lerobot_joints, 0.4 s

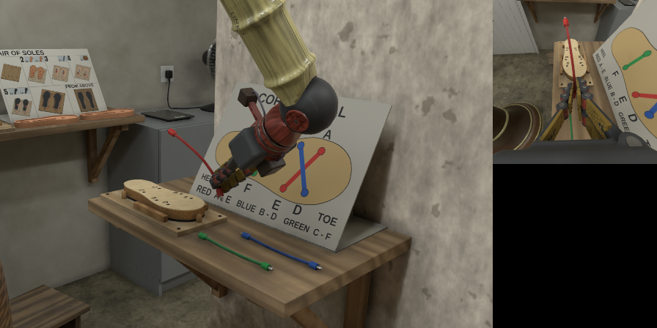R joints 27 26 33 87 54 68 28, 583 -48 127, 13 78 -61, 99 -9 10, 5. Torso joints 257. Camera -31 -711 407, 69 67 -26, 71 -71 4
{"j1.pos": 27.2, "j2.pos": 25.6, "j3.pos": 33.3, "j4.pos": 87.1, "j5.pos": 54.4, "j6.pos": 67.9, "j7.pos": 27.7, "grip.pos": 4, "t1.pos": 257.0}

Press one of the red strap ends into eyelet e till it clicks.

{"j1.pos": 26.8, "j2.pos": 32.7, "j3.pos": 37.2, "j4.pos": 85.2, "j5.pos": 67.7, "j6.pos": 82.0, "j7.pos": 15.6, "grip.pos": 0, "t1.pos": 256.9}
